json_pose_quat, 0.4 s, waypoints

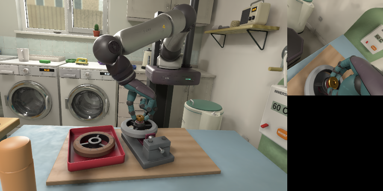R 536 -227 99, 0 -1 -100, -18 98 -1, 22, tips 15 28 124, 23 64 125, 6 65 125, -10 42 56, -22 41 51. Camera 1079 -318 330, -95 17 -28, 16 99 7
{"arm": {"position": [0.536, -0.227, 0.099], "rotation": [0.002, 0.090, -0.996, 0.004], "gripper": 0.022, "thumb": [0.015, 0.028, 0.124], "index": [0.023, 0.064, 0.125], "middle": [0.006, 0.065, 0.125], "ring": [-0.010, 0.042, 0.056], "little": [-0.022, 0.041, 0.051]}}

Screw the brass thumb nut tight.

{"arm": {"position": [0.538, -0.228, 0.100], "rotation": [-0.001, -0.419, -0.908, 0.000], "gripper": 0.007, "thumb": [0.016, 0.040, 0.121], "index": [0.023, 0.060, 0.124], "middle": [0.006, 0.058, 0.123], "little": [-0.021, 0.041, 0.051]}}
